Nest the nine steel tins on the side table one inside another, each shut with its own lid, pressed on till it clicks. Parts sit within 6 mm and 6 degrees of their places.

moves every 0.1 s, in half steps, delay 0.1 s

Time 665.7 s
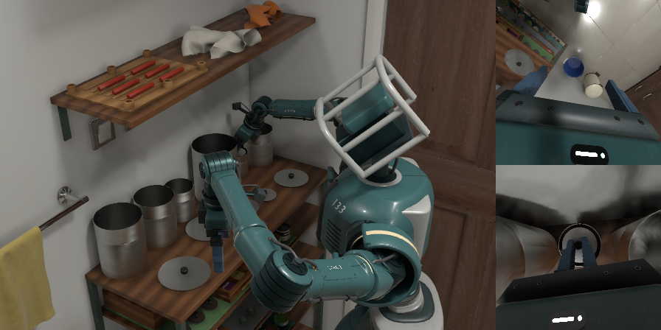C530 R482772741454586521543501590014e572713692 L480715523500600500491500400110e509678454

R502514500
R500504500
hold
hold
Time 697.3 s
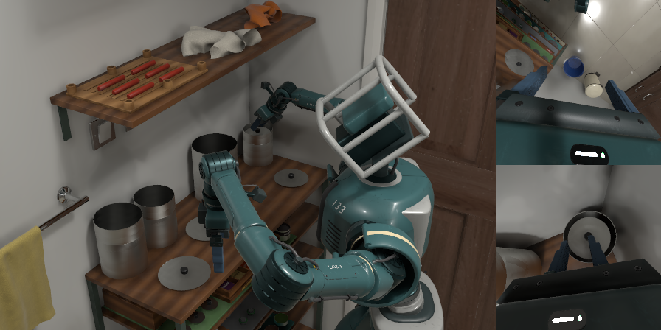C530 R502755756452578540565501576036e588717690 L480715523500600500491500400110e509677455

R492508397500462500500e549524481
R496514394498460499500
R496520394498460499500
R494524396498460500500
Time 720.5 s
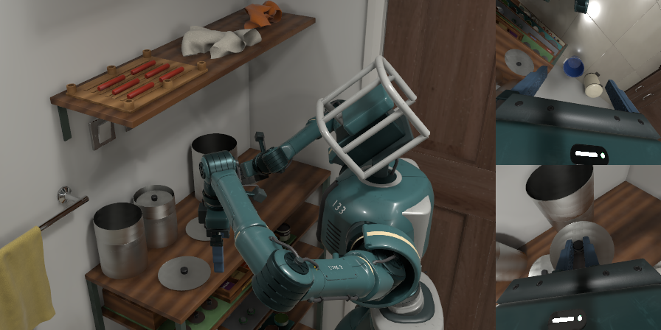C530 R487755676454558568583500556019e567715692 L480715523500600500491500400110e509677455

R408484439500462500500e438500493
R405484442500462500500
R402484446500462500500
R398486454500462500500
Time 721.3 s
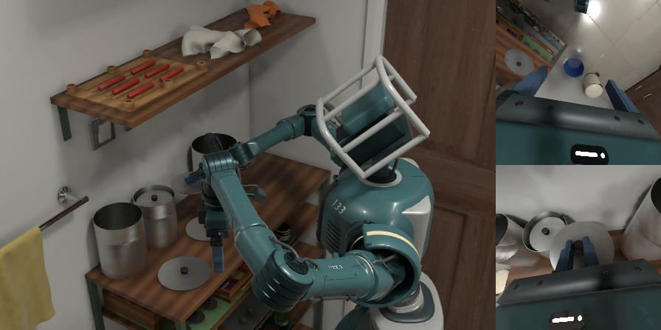C530 R446748657426558534542501591019e544717688 L480715523500600500491500400110e509677455

R444496516500480500500
R472496513
hold
R501500504500500502500
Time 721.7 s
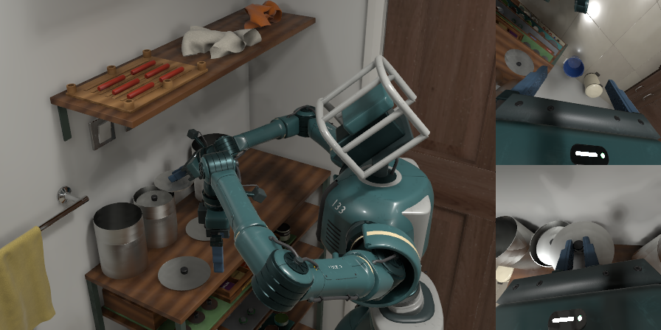C530 R436747659422557525531501595019e541717687 L480715523500600500491500400110e509677455

hold
hold
R485502483499500494500e477494491
R469504467498500490500e449492478
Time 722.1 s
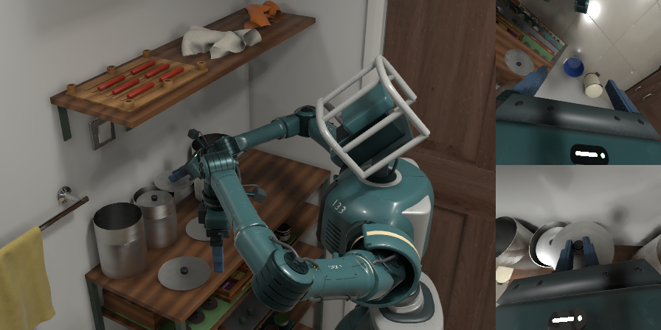C530 R436747659422557525531501595019e542717687 L480715523500600500491500400110e509677455

R455504454496500491500e437492471
R452508450496500491500e433498463
R457508453498500490500
R463510460498500490500
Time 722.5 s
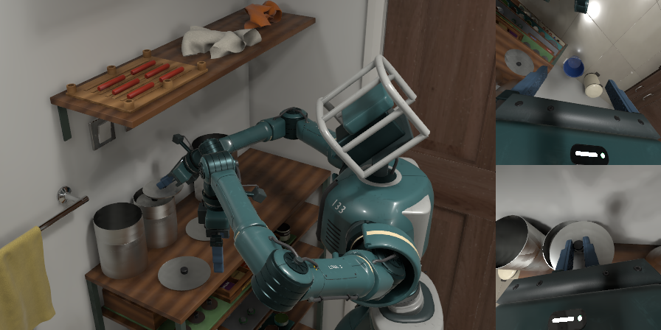C530 R426748650426563523531501595019e530716681 L480715523500600500491500400110e509677455

R474510478
R484506494
R490506502
R491504504
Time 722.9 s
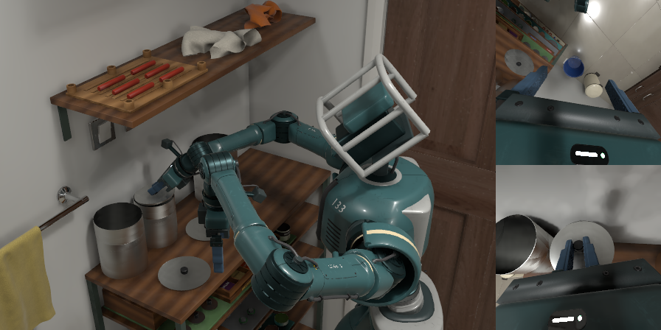C530 R421750646428566523531501595019e523716676 L480715523500600500491500400110e509677454

R495504503501500504500
R499506502502500510500
R502508500506500515500
R502508500506500515500
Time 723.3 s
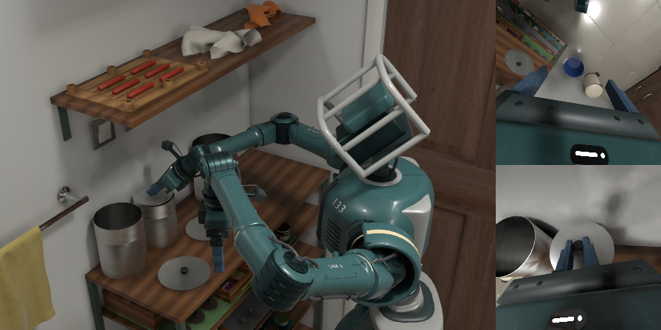C530 R421751646425562523531501595019e523717676 L480715523500600500491500400110e509677454

R500508500502500510500
hold
hold
R498512500499500496500
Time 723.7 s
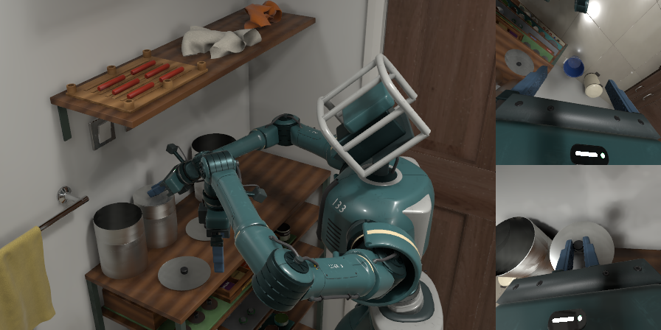C530 R421752646422557525531501595019e524719677 L481715523500600500491500400110e509677454

R498518500499500494500
R498526500499500494500
R496532501498500492500
R496534501
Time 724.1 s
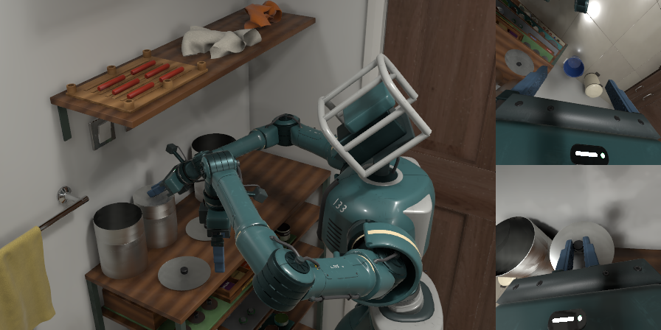C530 R421752646422557525531501595019e524719677 L481715522500600501491500400110e509677454

R496530501
R498516500499500496500
R500504500500500500500
R500496500
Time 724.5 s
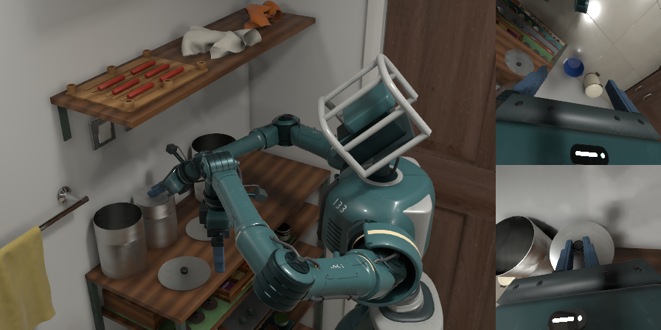C530 R421752646422558525531501595019e524719677 L481715523500600500491500400110e509677454

R500492500
R500484500
R500478500500500502500
R500468498
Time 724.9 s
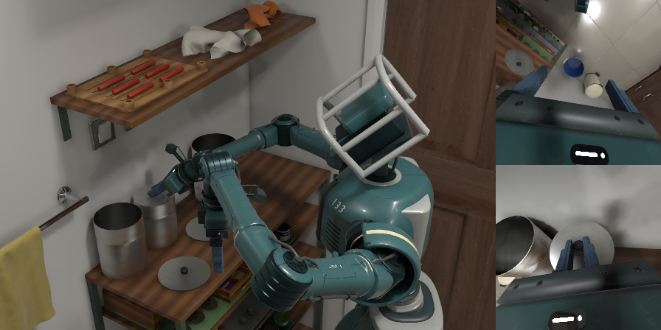C530 R421752646423559525531500595019e524719677 L480715523500600500491500400110e509677454

R501460498501496504500
R503454497501492504500
R510442498501490504500e513476511
R516430496501486504500e521468517
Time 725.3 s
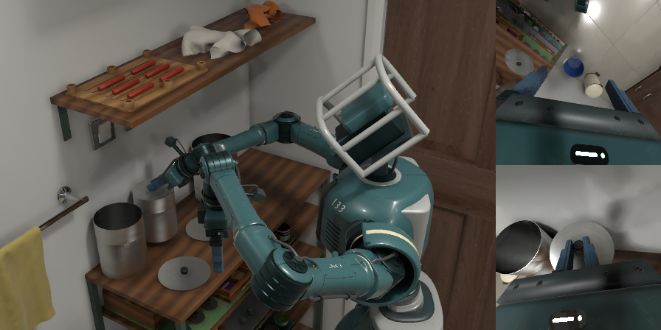C530 R421746646422558522527501596019e525717678 L480715523500600500491500400110e509677454

R521422493500482502500
R525410494500478502500
R527400493501476504500
R527396493499476504500
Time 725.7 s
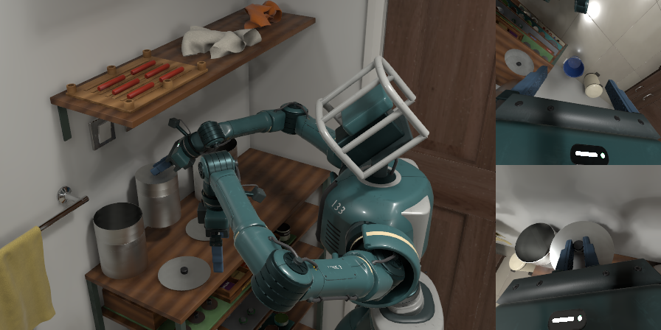C530 R425730645420558511514500599019e530711681 L480715523500600500491500400110e509677455

R527402493499476502500
R525414494500478502500
R519428495501484504500
R516446496501488504500
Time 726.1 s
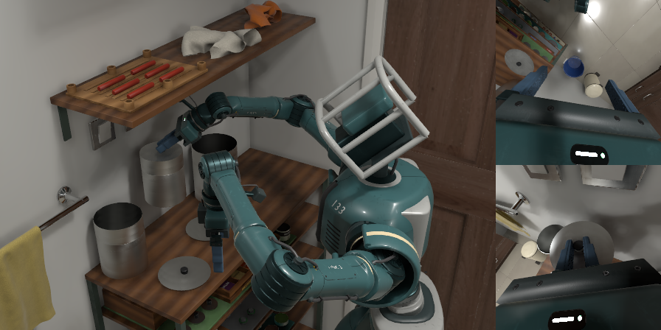C530 R431710644419558496496501600019e535705684 L480715523500600500491500400110e509677455

R512460497501492504500
R508478498500496502500
R503486497499498502500
hold
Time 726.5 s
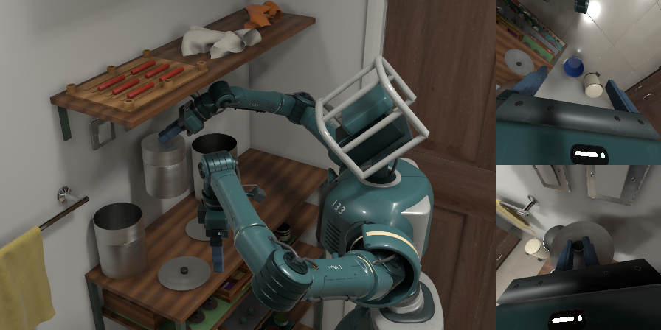C530 R432706643419558493492501600019e536704684 L480715523500600500491500400110e509677455

R502494500
hold
hold
hold
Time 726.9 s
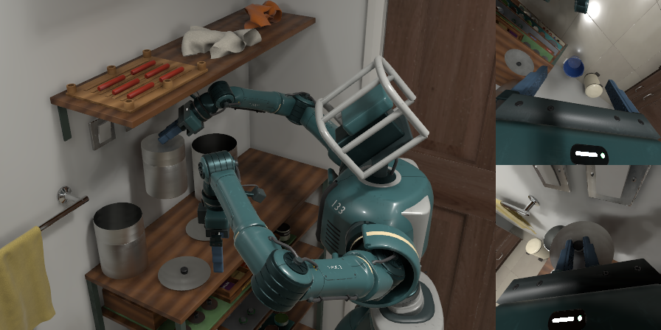C530 R432706643419558493492501600019e536704684 L480715523500600500491500400110e509677455

R496492493
R490492486500500500500
R480494476e476486486
R473494468
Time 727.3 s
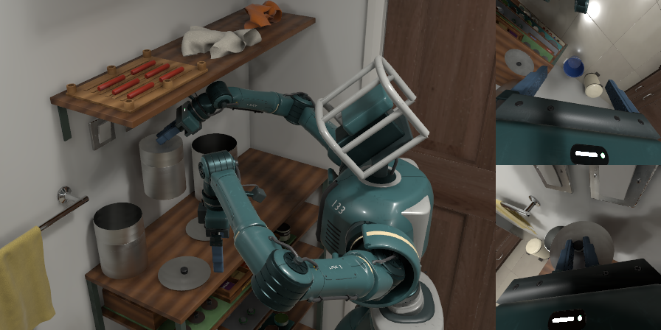C530 R431706642419558493492501600019e534704683 L480715523500600500491500400110e509677455

R463494460
R457494453
R452496448
R451494444
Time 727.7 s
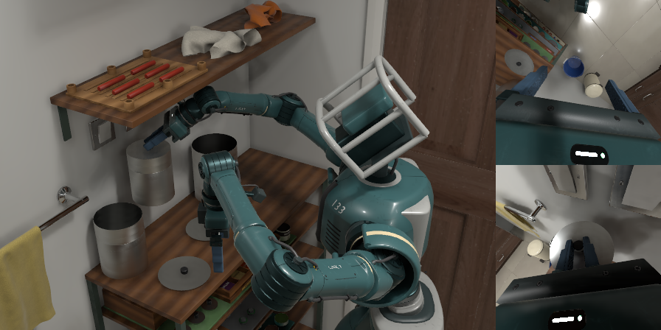C530 R422706633419558493492501600019e526702678 L480715523500600500491500400110e509677455

R451494444
R449492445
R449494447
R454494450
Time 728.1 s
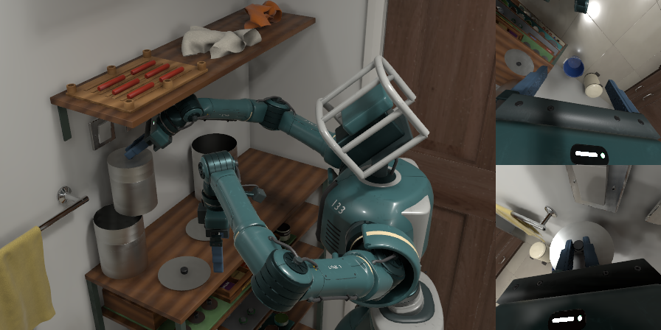C530 R409707620419558493492501600019e512700665 L480715523500600500491500400110e509677455

R463492458
R470492464
R479492474
R487492483
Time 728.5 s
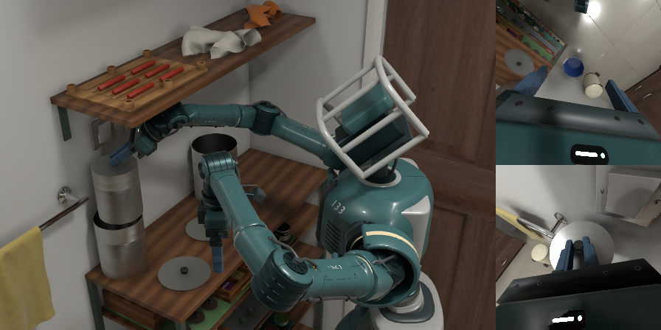C530 R402707613419558493492501600019e507699658 L480715523500600500491500400110e509677455

R496496493
R501502498
R504510501
R502516501
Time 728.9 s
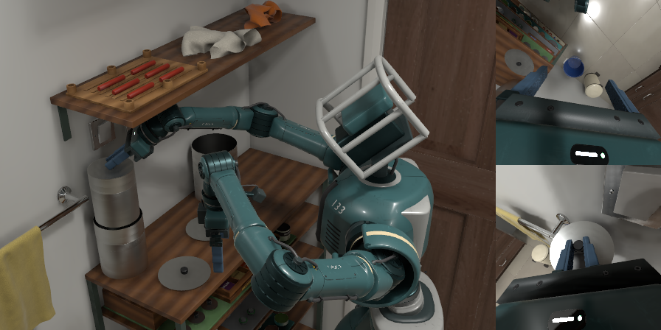C530 R401708612419558493492501600019e505699655 L480715523500600500491500400110e509677455

R504524499
R503534497
R504548499
R502560501e505524513
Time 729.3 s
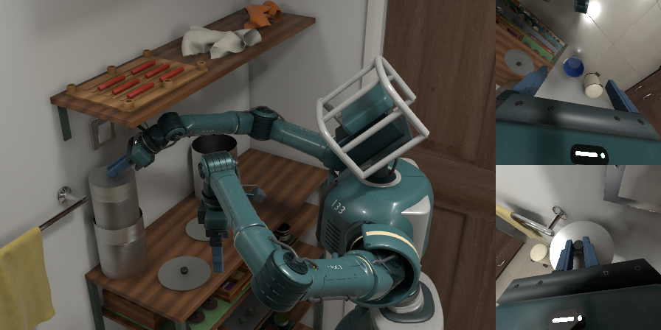C530 R400715612419558493492501600019e505703656 L480715523500600500491500400110e509677455

R504574501e505530513
R504584499e502538510
R504586499e499538504
R504582499e503534505
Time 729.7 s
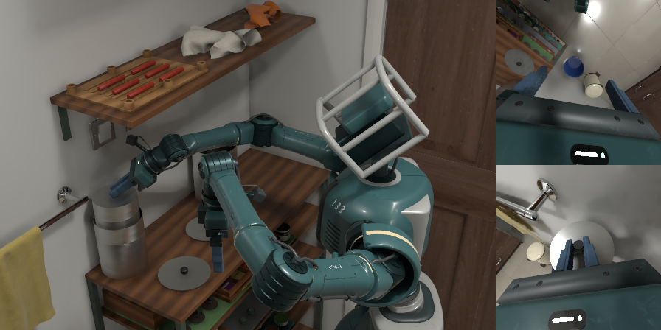C530 R400733612419558493492501600019e506710659 L480715523500600500491500400110e509677455

R504568499
R504554499
R504538499
R503528497
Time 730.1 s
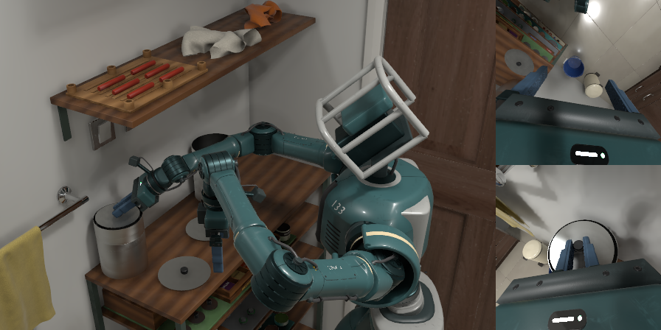C530 R400748612419558493492501600019e506717659 L480715523500600500491500400110e509677455

R504512499
R504504499
hold
R502498500500500500500
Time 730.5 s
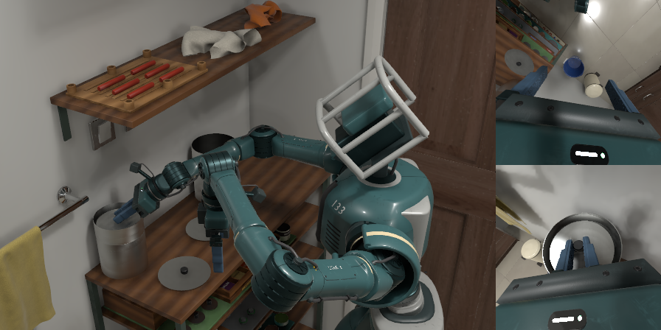C530 R400751612419558493492501600019e506719659 L480715523500600500491500400110e509677455

hold
hold
hold
R502500501500500500510
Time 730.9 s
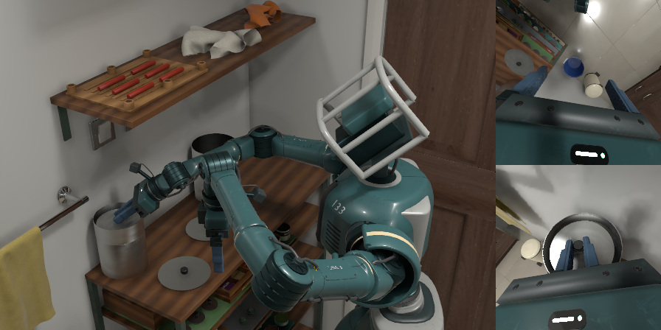C530 R400751612419558493492500600019e506719659 L480715523500600500491500400110e509677455

R502500501500500500507
hold
hold
R500502500
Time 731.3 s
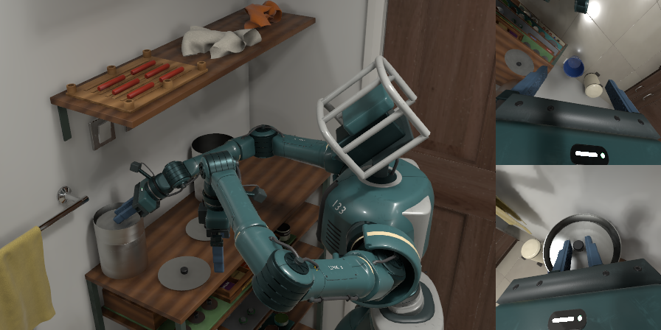C530 R400751612419558493492500600026e506719659 L480715523500600500491500400110e509677455

R502480500
R507460504500502498510
R530460519501506496500
R554476536500510494500
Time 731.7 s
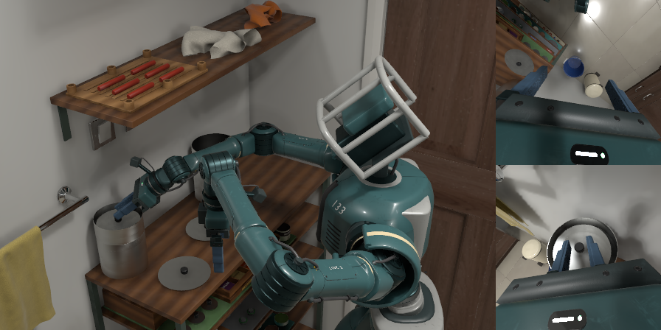C530 R402746612419559494493501600034e507717660 L480715523500600500491500400110e509677455

R579492552500512492500
R593506559499514490500e559490563
R598520562499516488500e565494562
R596530562499516488500e568498557
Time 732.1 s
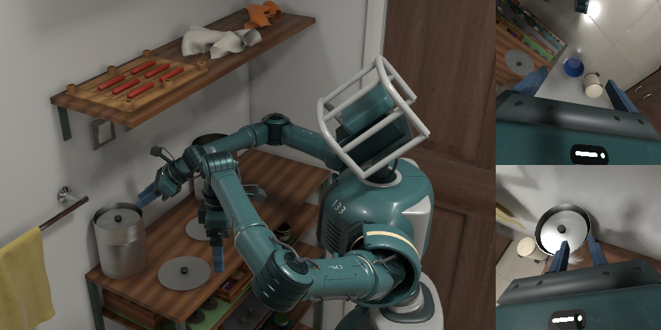C530 R418745623423563501502501600036e516715670 L480715523500600500491500400110e509677455

R594542561499514488500
R591550558499514488500
R586560555499516488500
R584568555499516488500
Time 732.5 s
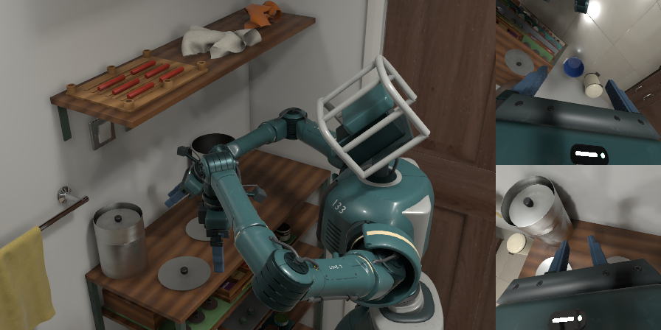C530 R437754635428569508512501599036e530716681 L480715523500600500491500400110e509677455

R581574552499516488500
R578576548499516488500
R573576545497514488500
R569574544497514488500
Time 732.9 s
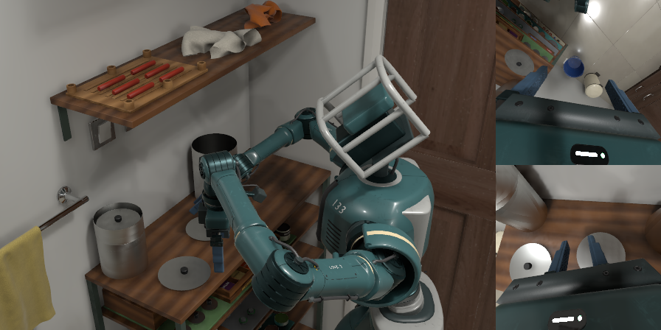C530 R454769646436575515524501597036e543719687 L480715523500600500491500400110e509677455

R554558536498512490500
R539542523499508494500
R521524511
R507508504
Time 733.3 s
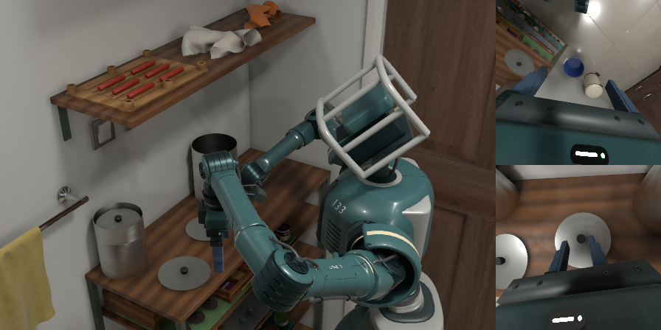C530 R465781653441578518531501595036e553720690 L480715523500600500491500400110e509677455

hold
hold
hold
hold
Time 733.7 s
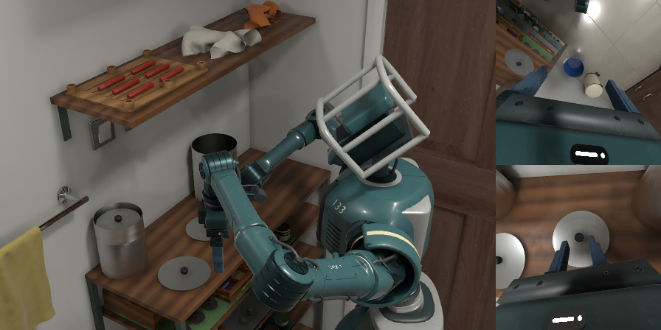C530 R465781653441579518531501595036e553720690 L480715523500600500491500400110e509677455

R498498500
hold
hold
hold
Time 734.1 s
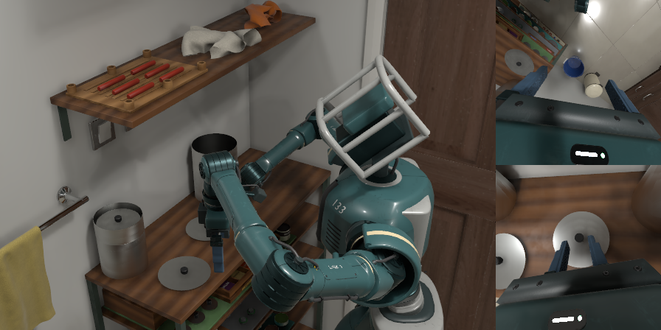C530 R464780653441579518531501595036e553720690 L480715523500600500491500400110e509677455

R486516503
R475530506500500500496
R475538508e476504494
R481534507500500500495e480502495
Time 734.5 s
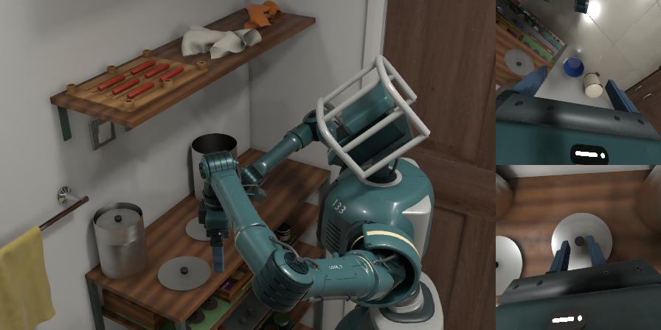C530 R461784654441579518531501595032e550721689 L480715523500600500491500400110e509677455

R489526505e486506495
R496522501e493512496
R500512500e498504499
hold
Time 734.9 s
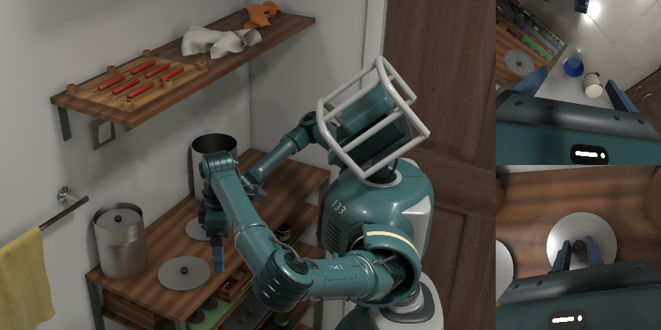C530 R459790654441579519531501595028e547723688 L480715523500600500491500400110e509677455

hold
R500500500500500500472
hold
hold
